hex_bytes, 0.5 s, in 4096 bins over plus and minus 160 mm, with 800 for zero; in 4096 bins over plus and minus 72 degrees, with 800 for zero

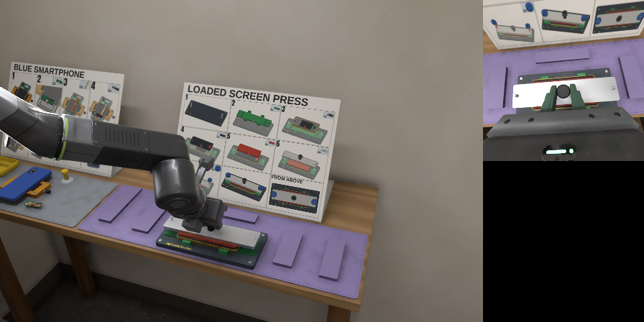R -87 617 744, 19 82 53, 94 0 -35, 25. Base. Camera 677, -1 52 85, 100 3 0

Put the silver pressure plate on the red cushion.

7FE7FB806800800800A4C800800800
